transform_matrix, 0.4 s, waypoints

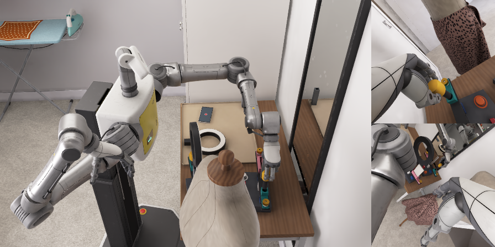R 129 -428 570, -3 -22 -97, 76 63 -17, 104, tips 9 -10 133, 25 112 135, 7 113 135, -11 113 131. L 641 -45 260, 0 -1 -100, -25 97 -1, 30, tips 15 -26 134, 26 -73 135, 6 -72 135, -11 -46 60. Base. Camera 588 -1190 1515, -19 73 -65, 98 22 -4
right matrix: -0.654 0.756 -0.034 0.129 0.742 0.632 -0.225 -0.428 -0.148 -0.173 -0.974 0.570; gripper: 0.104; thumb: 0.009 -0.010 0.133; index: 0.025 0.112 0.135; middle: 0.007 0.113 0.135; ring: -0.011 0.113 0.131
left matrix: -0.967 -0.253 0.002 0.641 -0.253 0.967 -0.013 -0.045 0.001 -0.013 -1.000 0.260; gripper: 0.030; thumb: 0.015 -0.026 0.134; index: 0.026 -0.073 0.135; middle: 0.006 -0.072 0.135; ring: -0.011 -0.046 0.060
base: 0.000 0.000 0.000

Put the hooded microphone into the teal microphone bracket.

right matrix: -0.654 0.756 -0.035 0.129 0.742 0.632 -0.225 -0.428 -0.148 -0.173 -0.974 0.570
left matrix: -0.967 -0.254 -0.011 0.644 -0.254 0.967 -0.011 -0.046 0.014 -0.008 -1.000 0.251; gripper: 0.015; thumb: 0.014 -0.045 0.129; index: 0.024 -0.064 0.133; middle: 0.007 -0.063 0.132
